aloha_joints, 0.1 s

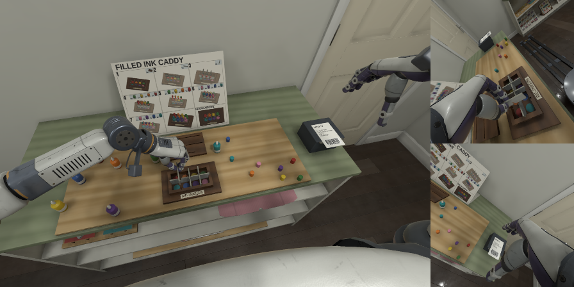R joints 45 119 -40 129 97 -50 24, 386 -432 1146, 0 0 -100, 100 0 0, 96, tips 15 -12 123, 21 106 124, 4 106 125, -13 107 122, -28 104 102. L joints 56 38 -74 104 80 -56 -28, 467 35 893, 1 -1 -100, -8 100 -1, 0, tips 15 -39 124, 23 -52 126, 6 -54 125, -10 -43 56, -22 -42 51. Torso joints 745. Base. Camera 123 -16 1449, 59 -13 -80, -22 -98 0
[0.984, 0.655, -1.298, 1.808, 1.389, -0.981, -0.490, 0.00, 0.015, -0.039, 0.124, 0.023, -0.052, 0.126, 0.006, -0.054, 0.125, -0.010, -0.043, 0.056, -0.022, -0.042, 0.051, 0.787, 2.076, -0.693, 2.250, 1.693, -0.867, 0.418, 1.00, 0.015, -0.012, 0.123, 0.021, 0.106, 0.124, 0.004, 0.106, 0.125, -0.013, 0.107, 0.122, -0.028, 0.104, 0.102, 0.745, 0.000, 0.000, 0.000]

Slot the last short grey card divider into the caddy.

[0.996, 0.649, -1.319, 1.794, 1.435, -0.990, -0.569, 0.00, 0.017, -0.047, 0.121, 0.023, -0.048, 0.124, 0.006, -0.051, 0.124, -0.010, -0.043, 0.056, -0.022, -0.042, 0.051, 0.786, 2.075, -0.695, 2.250, 1.692, -0.865, 0.418, 1.00, 0.015, -0.012, 0.123, 0.021, 0.106, 0.124, 0.004, 0.106, 0.125, -0.013, 0.107, 0.122, -0.028, 0.104, 0.102, 0.746, 0.000, 0.000, 0.000]
